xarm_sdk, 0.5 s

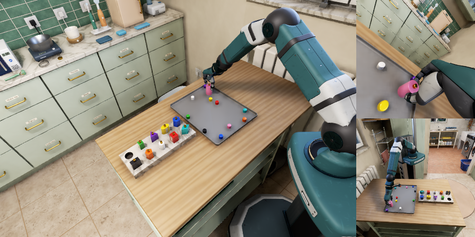R 372 -620 820, -4 -2 -100, 51 -86 0, 21, tips 15 21 124, 15 70 125, 6 44 74. Base. Camera 438 335 1550, 9 -69 -72, -100 -4 -9
arm.set_servo_cartesian([371.5, -620.4, 820.2, 179.9, 2.5, 30.5])
arm.set_gripper_position(187)
arm.move_thumb(15.1, 20.9, 124.5)
arm.move_index(15.0, 70.4, 125.5)
arm.move_middle(6.1, 43.7, 74.1)
base.move(0.0, 0.0, 0.0)

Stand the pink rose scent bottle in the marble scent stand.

arm.set_servo_cartesian([373.0, -617.8, 833.2, 179.9, 2.4, 30.6])
arm.set_gripper_position(41)
arm.move_thumb(15.2, 28.7, 123.6)
arm.move_index(16.1, 62.5, 124.8)
arm.move_middle(6.1, 43.8, 70.0)
base.move(0.1, 0.0, 0.0)
